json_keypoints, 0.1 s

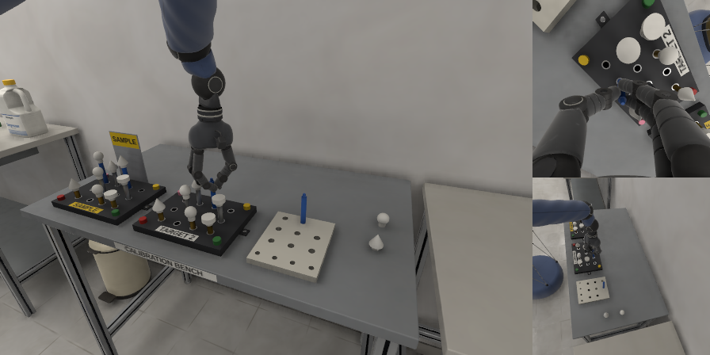R 661 -375 103, -2 6 -100, -77 64 5, 0, tips 0 -12 176, 15 4 176, -15 15 178. Base. Camera 101 -799 462, 81 38 -45, 42 -91 -2
{"arm": {"points": [663.5, -382.1, 222.4, 668.8, -381.1, 102.1, 653.5, -368.3, 103.2], "thumb": [0.0, -12.4, 175.9], "index": [15.2, 4.1, 175.7], "middle": [-15.2, 15.1, 178.5]}, "base": [0.0, 0.0, 0.000]}

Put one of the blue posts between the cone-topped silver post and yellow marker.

{"arm": {"points": [663.5, -382.6, 217.7, 668.8, -381.6, 97.4, 653.5, -368.8, 98.5], "thumb": [0.0, -6.8, 173.6], "index": [15.2, 3.7, 175.6], "middle": [-15.2, 6.1, 175.5]}, "base": [0.0, 0.1, 0.000]}
